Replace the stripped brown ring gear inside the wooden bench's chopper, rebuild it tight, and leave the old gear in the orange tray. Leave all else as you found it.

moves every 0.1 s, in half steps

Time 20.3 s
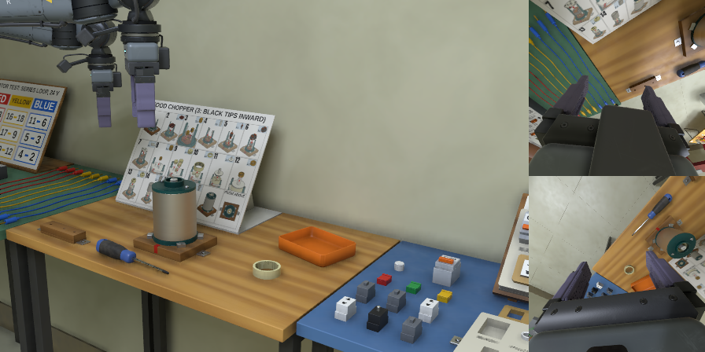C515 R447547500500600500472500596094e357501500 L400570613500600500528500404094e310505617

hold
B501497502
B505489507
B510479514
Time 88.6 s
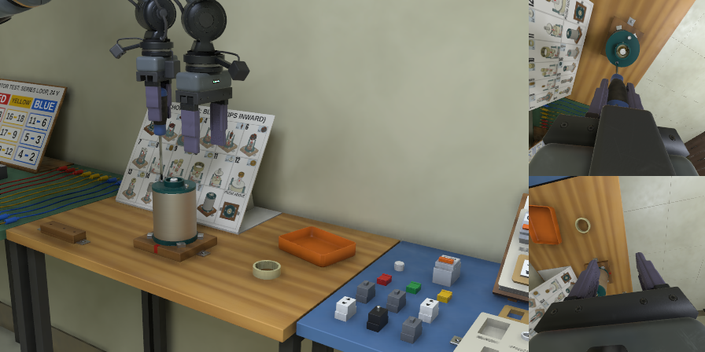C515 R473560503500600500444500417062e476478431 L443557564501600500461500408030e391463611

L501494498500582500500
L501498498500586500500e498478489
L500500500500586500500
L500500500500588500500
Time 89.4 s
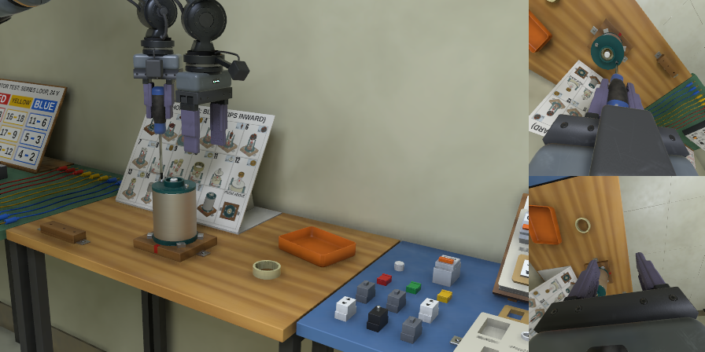C515 R473560503500600500444500417062e477478432 L443557564499600499401500514030e390454606

L500512500500554500500
L500510500498486499500
L500504500500418500500e501520517
L500504500500388500500
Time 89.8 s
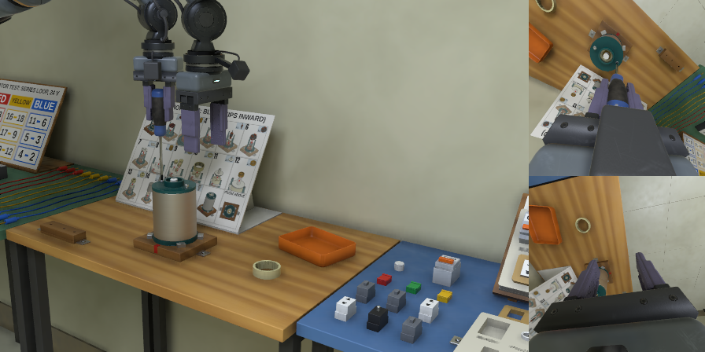C515 R473560503500600500444500417062e476478431 L443558564500600499400500507030e391455606

L500504500500382500500
L500504500498380499500e502530520
L500504500498380499500
L500504500500382500500
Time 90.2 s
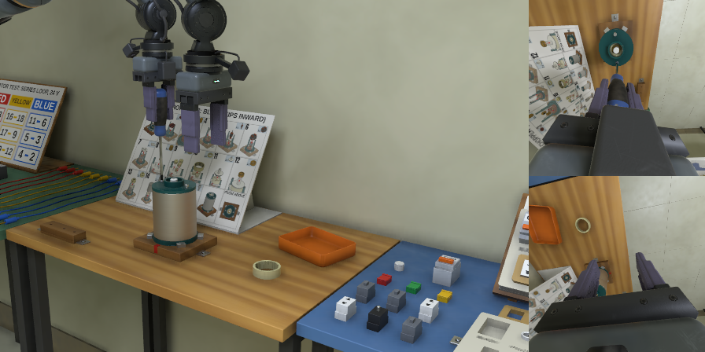C515 R473560503500600500444500417062e476478431 L443558564501600500432500427030e391461610

L500504500500390500500e504526512
L500504500498430499500
L500504500498474499500
hold
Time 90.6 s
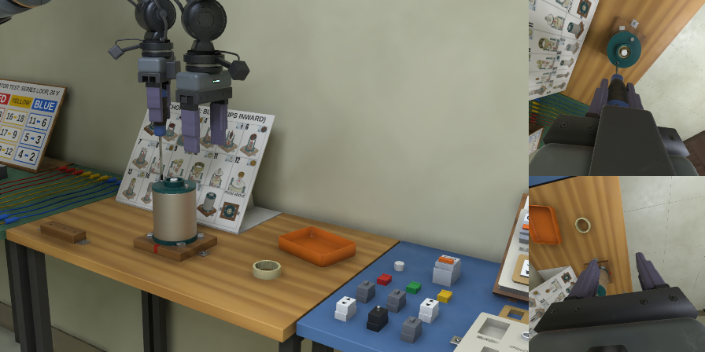C515 R473560503500600500444500417062e476478431 L443558564501600500477500403030e392464612

hold
L500496500498520499500
L500490500498548499500
L500490500500580500500e495476492
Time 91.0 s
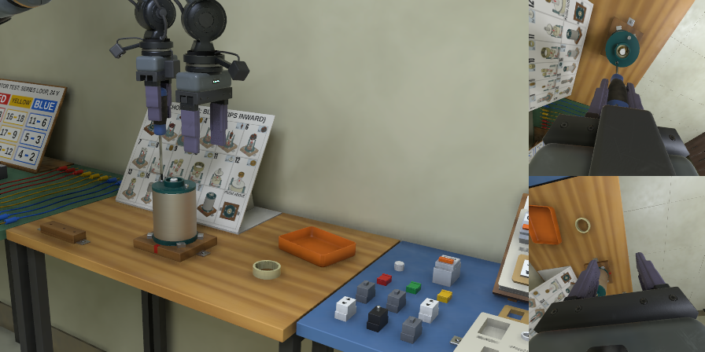C515 R473560503500600500444500417062e476478431 L443557564501600499460500408030e391463612

L500496500500604500500e497472486
L501498498500614500500
L500498500500616500500e496472483
L500500500500616500500
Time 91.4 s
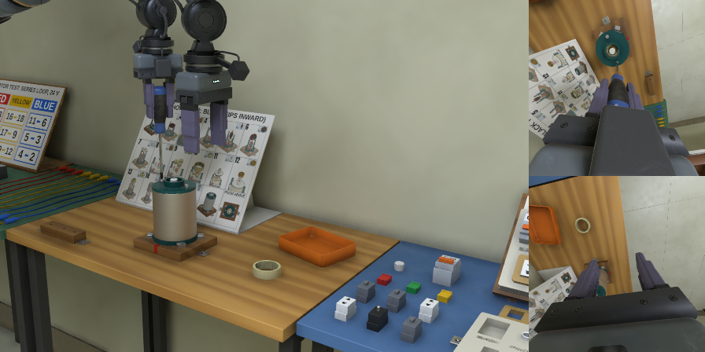C515 R473560503500600500444500417062e477478432 L443557564500600499405500469030e390457609

L500500500500616500500e497470479
L500500500501616498500
L499498502501616498500
L500498500500618500500e496470473
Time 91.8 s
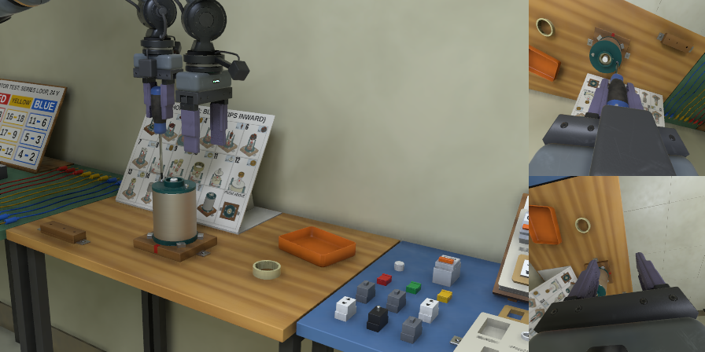C515 R473560503500600500444500417062e477478432 L443557564500600500416500554030e390451604

L500498500500616500500
L500500500500616500500
L500500500500616500500e496472469
L502500501500616500500
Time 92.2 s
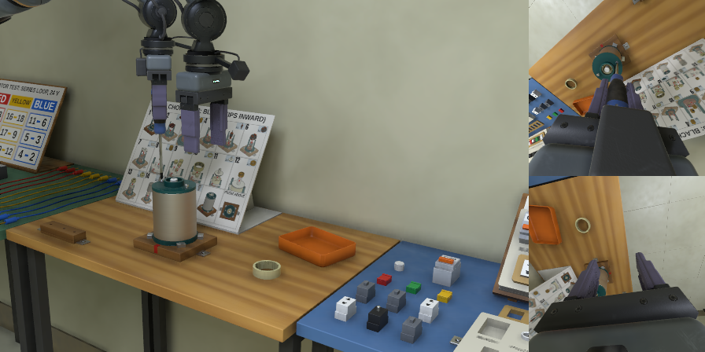C515 R473560503500600500444500417062e476478431 L443557564499600500490500600030e389445597

L500498500500616500500
L499500502500616500500e494472465
L499500502500618500500
L500500500500618500500
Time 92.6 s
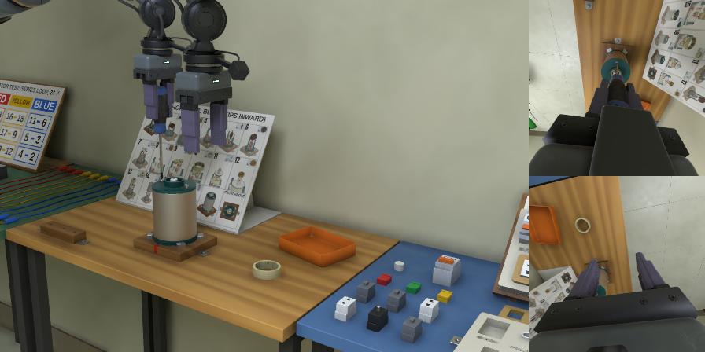C515 R473560503500600500444500417062e476478431 L443557564499600501572500569030e388439590

L502498501500616500500e499490487
L500498500500616500500e500502504
L500500500500612500500
L500508500499594502500e503508507
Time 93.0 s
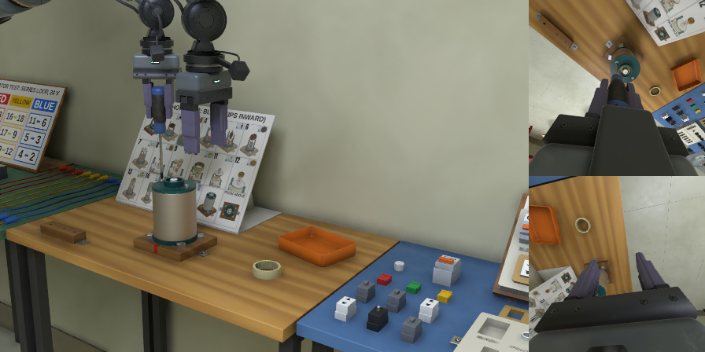C515 R473560503500600500444500417062e477478432 L443557564501600501599500489030e388437587

L500512500499560502500e511522528
L500508500500486500500e509528534
L500504500500418500500e507526533
L500504500500388500500
